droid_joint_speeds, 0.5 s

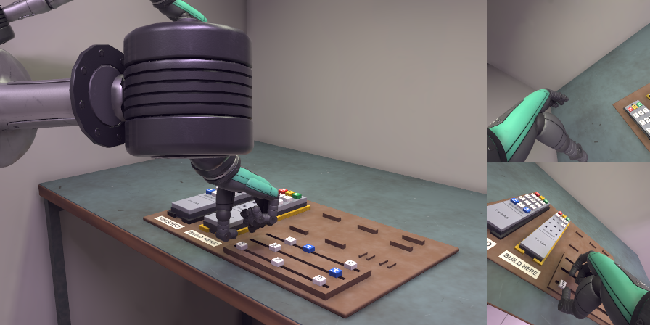R joints 121 68 -122 126 51 -58 74, 504 -225 37, 0 1 -100, 100 -4 0, 13, tips 18 27 107, 17 67 108, 7 44 74, -10 40 66, -21 39 59. L joints 116 24 -80 61 71 -80 37, 700 125 281, 0 0 -100, -100 0 0, 96, tips 15 12 123, 21 -106 124, 4 -106 125, -13 -107 122, -28 -104 102. Torso joints 180. Base. Camera -55 -800 378, 67 69 -26, 71 -70 -1

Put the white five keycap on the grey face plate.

[-0.03, -0.01, -0.01, 0.00, -0.04, 0.01, 0.03, 0.90, 0.000, 0.006, 0.000, 0.003, -0.011, -0.002, 0.000, 0.000, 0.000, 0.000, 0.000, 0.000, 0.000, 0.000, 0.000, 0.00, 0.00, 0.00, 0.00, 0.00, 0.00, 0.00, 0.00, 0.000, 0.000, 0.000, 0.000, 0.000, 0.000, 0.000, 0.000, 0.000, 0.000, 0.000, 0.000, 0.000, 0.000, 0.000, 0.000, 0.000, 0.000, 0.000]
